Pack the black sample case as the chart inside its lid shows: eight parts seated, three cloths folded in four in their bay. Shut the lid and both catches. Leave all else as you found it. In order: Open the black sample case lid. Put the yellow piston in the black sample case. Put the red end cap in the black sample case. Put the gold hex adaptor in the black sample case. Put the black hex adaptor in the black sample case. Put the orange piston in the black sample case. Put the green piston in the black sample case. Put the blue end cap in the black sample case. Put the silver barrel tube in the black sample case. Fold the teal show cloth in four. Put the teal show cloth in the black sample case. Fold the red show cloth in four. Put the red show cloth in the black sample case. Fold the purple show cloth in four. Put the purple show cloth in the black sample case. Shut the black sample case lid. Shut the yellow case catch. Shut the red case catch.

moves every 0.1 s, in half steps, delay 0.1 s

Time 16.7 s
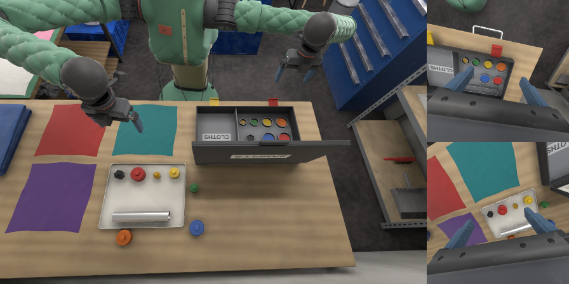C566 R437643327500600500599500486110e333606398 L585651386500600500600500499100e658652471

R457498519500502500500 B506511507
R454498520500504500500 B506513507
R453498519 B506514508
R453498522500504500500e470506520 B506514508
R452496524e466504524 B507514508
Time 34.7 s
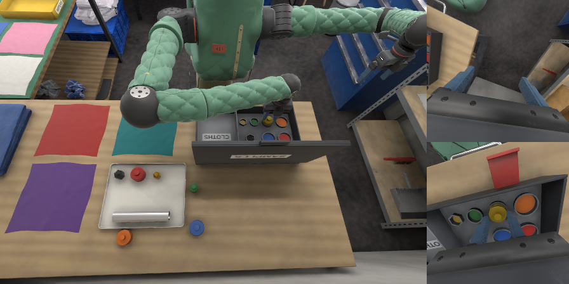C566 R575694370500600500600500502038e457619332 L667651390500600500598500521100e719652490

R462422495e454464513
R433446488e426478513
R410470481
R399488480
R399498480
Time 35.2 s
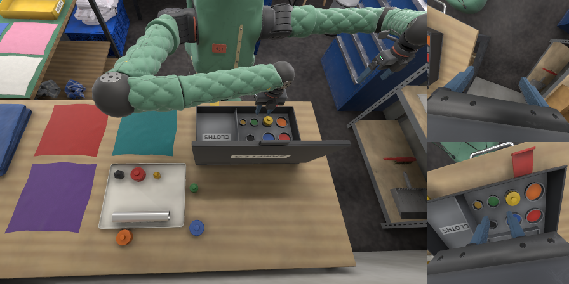C566 R560680367500600500600500502038e441612336 L667651390500600500598500521100e719652490

R401498481
R399498480e394516530
R398498482e395516535
R397498479e395520540
R399498480e398522543
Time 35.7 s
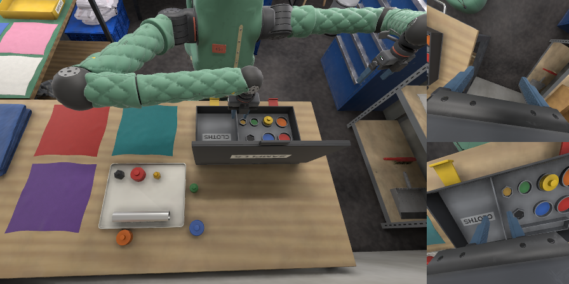C566 R534680362500600500600500502038e412616344 L667651391500600500598500521100e719652490

R399500480e402524548
R399498480e399526553
R399498480e403526558
R399498480e407526563
R399498480e413528566
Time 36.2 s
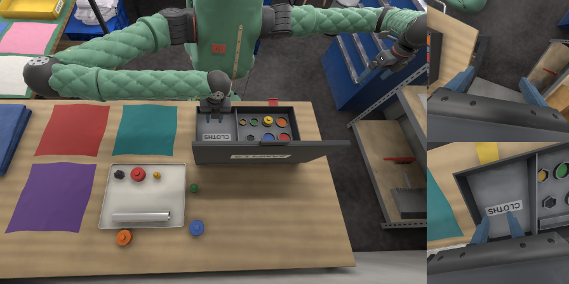C566 R508680356500600500600500502038e384621358 L667651390500600500598500521100e719652490

R398498482e415532569
R398498482e419528574
R399498480
R397498479
R397498479
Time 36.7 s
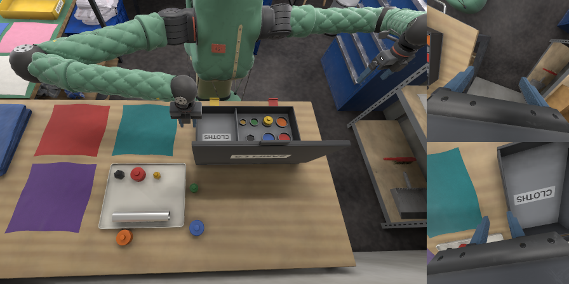C566 R482680350500600500600500502038e361629378 L667651391500600500598500521100e719652490

R399498480
R397498479e444530579
R397498479e452524577
R398498477e455524576
R400498469
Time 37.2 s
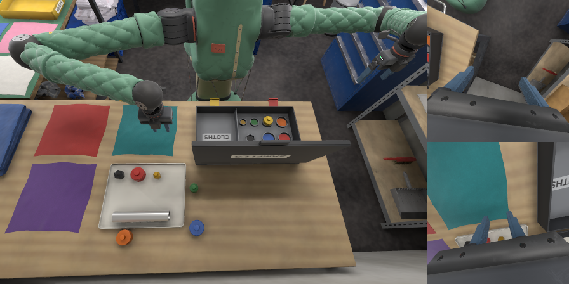C566 R456680344500600500600500502038e345637399 L667651390500600500598500521100e719652490

R410498456
R423498436
R441498421
R468498411
R486500403e527484444
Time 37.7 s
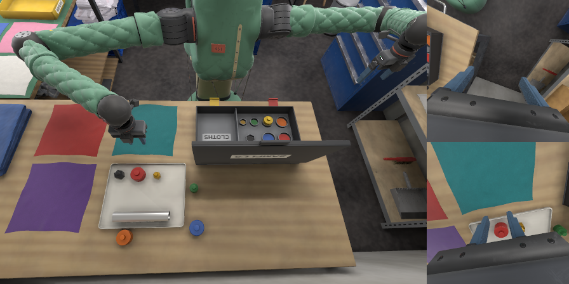C566 R436680329500600500600500502038e340642410 L667651390500600500598500521100e719652490

R499504401e535478433
R503510410
R503526437
R502540467
R501538489
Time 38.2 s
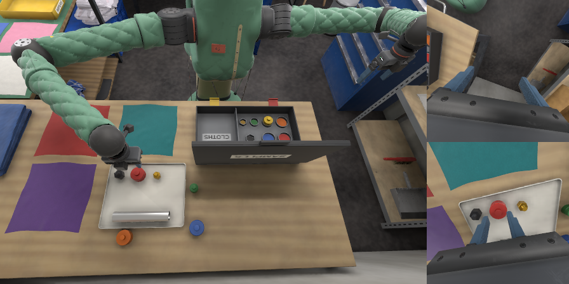C566 R435684308500600500600500502038e346639397 L667651390500600500598500521100e719652490

R501526498
hold
R499502502
hold
hold
R500504500
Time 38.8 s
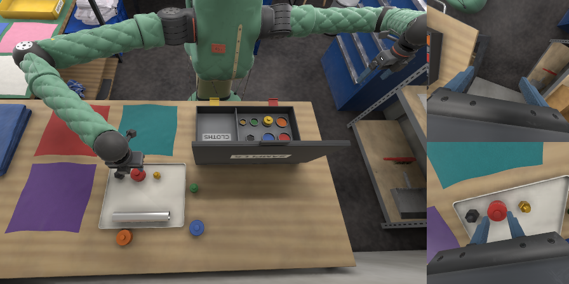C566 R435689307500600500600500502038e346641396 L667651390500600500598500521100e719652491

R498510499
R497520498
R497528498
R497530498
R497524498
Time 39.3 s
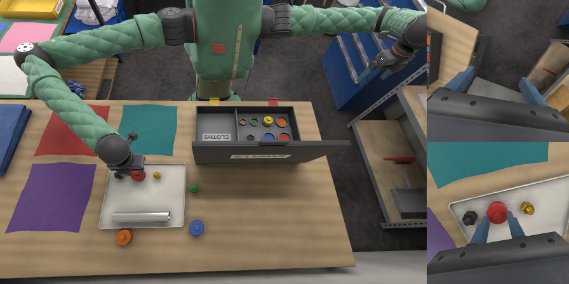C566 R435695306500600500600500502038e346642396 L667651390500600500598500521100e719652490

R497516498
R498508499
hold
hold
R499498502500500500492
hold
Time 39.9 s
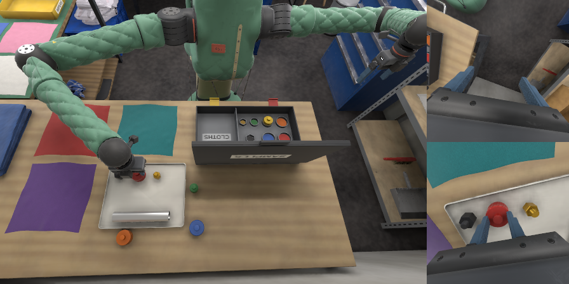C566 R435698305500600500600500502038e346643396 L667651390500600500598500521100e719652490

R499500502500500500492
R499498502500500500492
R499498502500500500492
R499498502500500500492
hold
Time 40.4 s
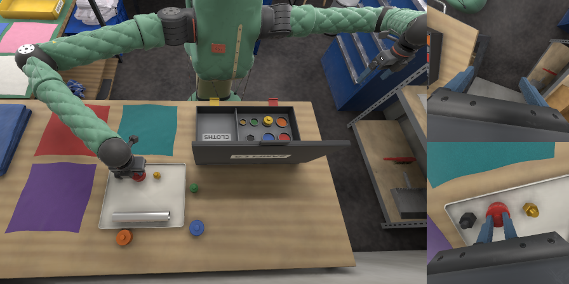C566 R435698305500600500600500502021e347643396 L667651390500600500598500521100e719652490

hold
R499498502500500500492
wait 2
R499484502
R498468503e501486498
R498446520
R497432542
R497438571
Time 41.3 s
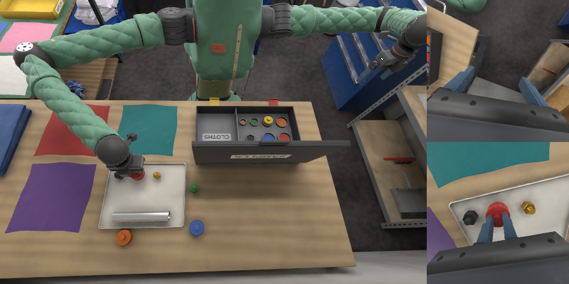C566 R435692306500600500600500502020e346641397 L667651390500600500598500521100e719652491

R499452591
R503466600
R510468600501500498500
R532472589e493492521
R558476576
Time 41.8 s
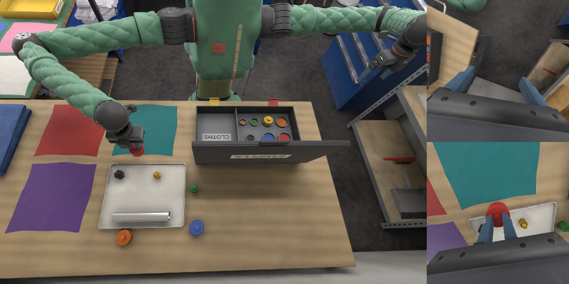C566 R436680329500600499600500502020e340642409 L667651391500600500598500521100e719652491

R584482554
R597490532
R603496517e548468415
R604496510e555466410
R604496508e560466410
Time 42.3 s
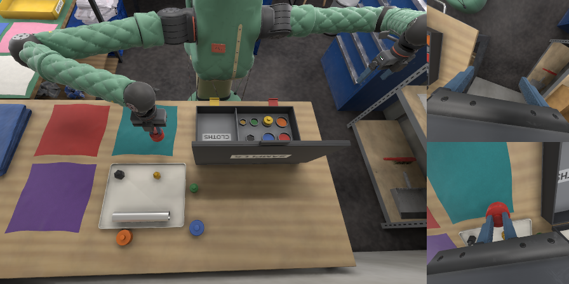C566 R456677341500600500600500502020e346636399 L667651390500600500598500521100e719652490

R604498508
R604498508
R605498509
R605498509e583470414
R604496508e587470418
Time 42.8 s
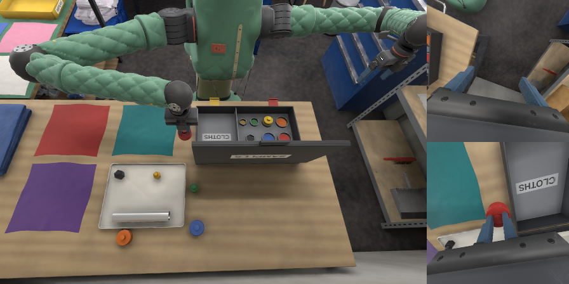C566 R484677343500600500600500502020e363628376 L667651390500600500598500521100e719652490

R602496507e589472424
R602498507
R601498508
R602496507
R604496508e604484437
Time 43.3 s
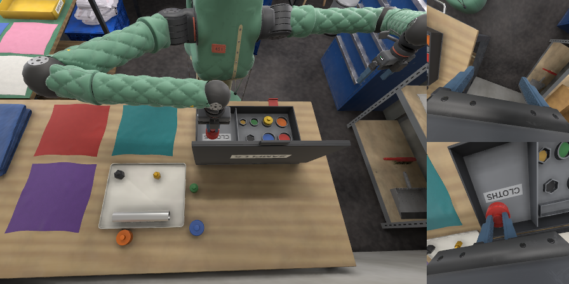C566 R512677344500600500600500502020e386621357 L667651390500600500598500521100e719652490

R605498509e610480443
R604498508
R602496507
R604496508
R601498508e610490463
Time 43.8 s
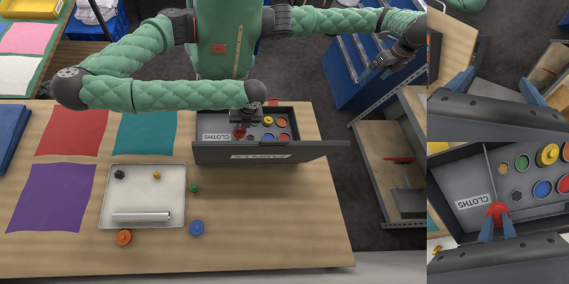C566 R539677346500600500600500502020e413616343 L667651390500600500598500521100e719652490

R604498508e614490468
R602496507e611494473
R604498508e612500476
R601498508e614502481
R601498508e612506485
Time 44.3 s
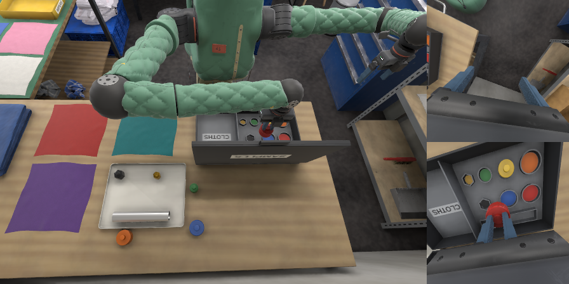C566 R567677347500600500600500502020e442613335 L667651390500600500598500521100e719652490

R599504507e612508489
R584526506e594518491
R563552506
R533562502
R509558500
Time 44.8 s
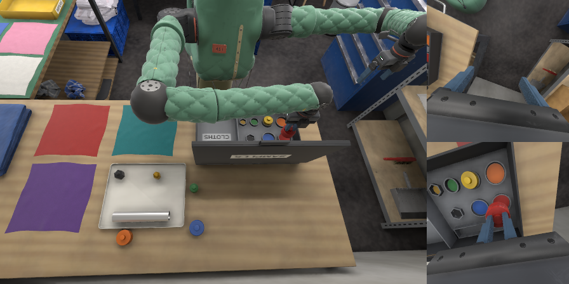C566 R591683349500600500600500502020e466616333 L667652390500600500598500521100e719652490

R497542501
R496526503
R498512503
hold
hold
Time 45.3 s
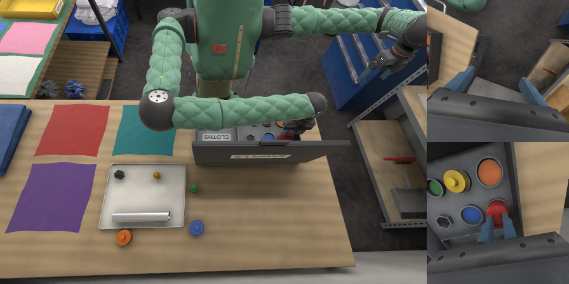C566 R592694349500600500600500502020e468622331 L667651391500600500598500521100e719652490

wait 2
R498498503
R498500503
R499502502
R499504502
R499506502
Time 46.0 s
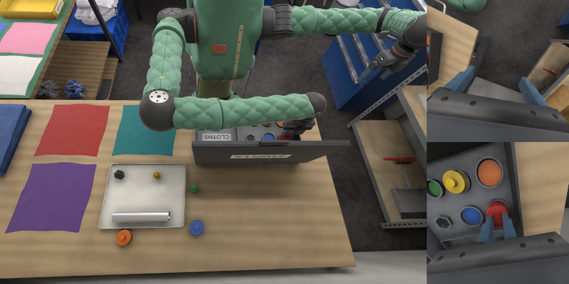C566 R592694349500600500600500502020e468622331 L667651390500600500598500521100e719652490

R496510503
R497510501
R499510502e510506499
R499510502
hold
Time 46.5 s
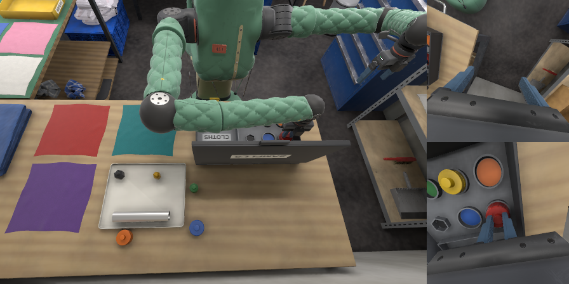C566 R592697349500600500600500502020e468623331 L667651390500600500598500521100e719652490

hold
hold
R496500503500500500510
R496498503500500500509
hold
R497496501
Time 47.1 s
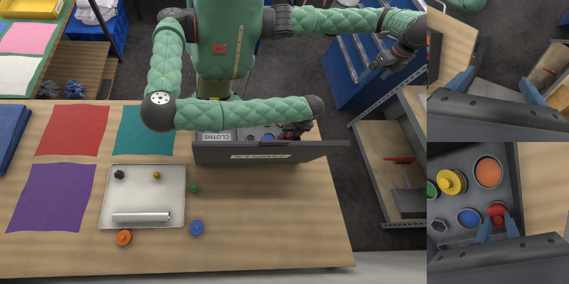C566 R592698349500600500600500502030e468623331 L667651390500600500598500521100e719652490

hold
hold
R499498502
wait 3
R497482501500500500505
R497464501
R495438502
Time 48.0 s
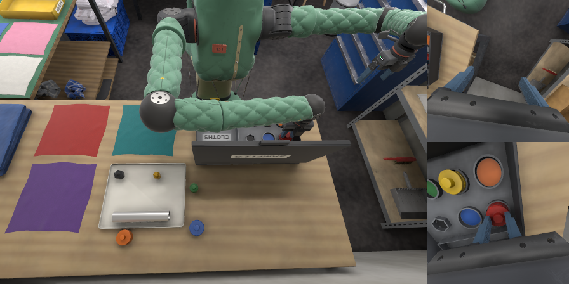C566 R592696349500600500600500502034e468623331 L667651390500600500598500521100e719652490

R487420502
R456426501e461468508
R424448496500498500500e432478507
R403472494500496500500e412494506
R396490494500496500500e409506506
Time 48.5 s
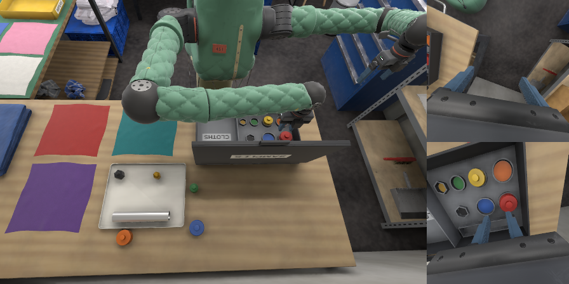C566 R581680349500600500600500503034e459615333 L667651391500600500598500521100e719652490

R397496495500496500500e406510509
R396498497e405512513
R396498497502496501500e408514517
R395498496501496503500e403512521
R396498494500496500500e407516526
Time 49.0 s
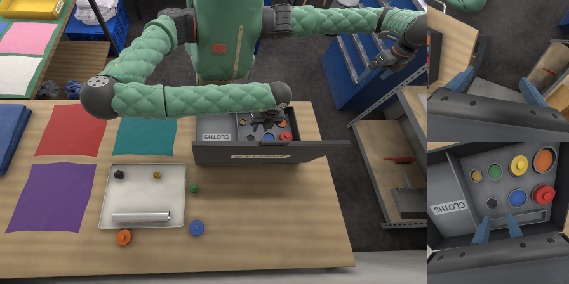C566 R555680347501600500600499506034e431616337 L667651391500600500598500521100e719652490

R396498494500496500500e403518530
R395496496500496500500e407518535
R393496495499496502500e404518540
R395498496500496500500e406518546
R396498497502496501500
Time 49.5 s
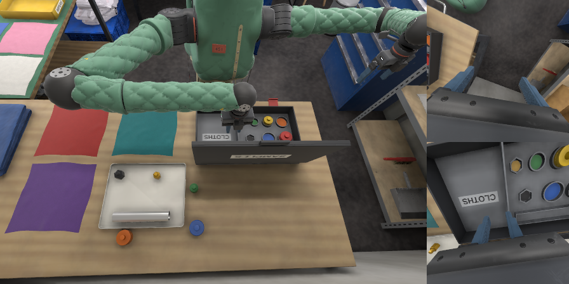C566 R527680345500600499599500510034e403619346 L667651391500600500598500521100e719652490

R395498496
R393498495499496502500
R396498494499496502500
R397498495500496500500e417522566
R395498496500496500500e420518572
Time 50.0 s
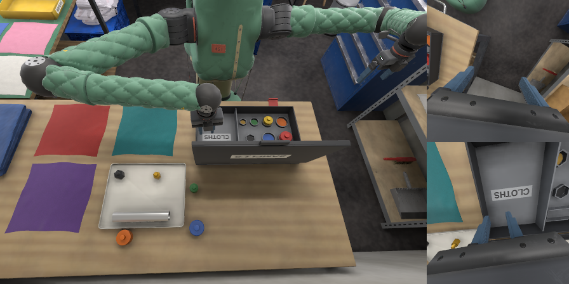C566 R500680343500600500599500513034e378625362 L667651391500600500598500521100e719652490

R393496495500496500500
R393498495
R394500493502496501500
R394500489501494503500
R399498480499494502500e449520570
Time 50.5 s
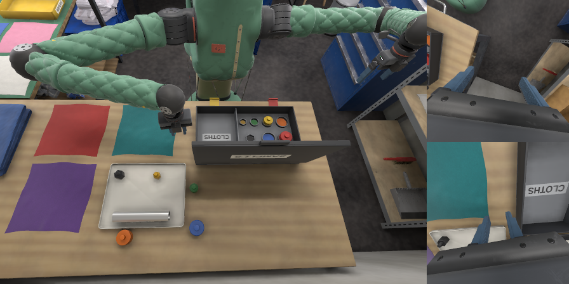C566 R473680341501600500599499517034e356632383 L667651391500600500598500521100e719652490

R410498461500494500500
R425498442500492500500
R448498420499490502500
R471498405499490502500
R491498398499490502500e534492448
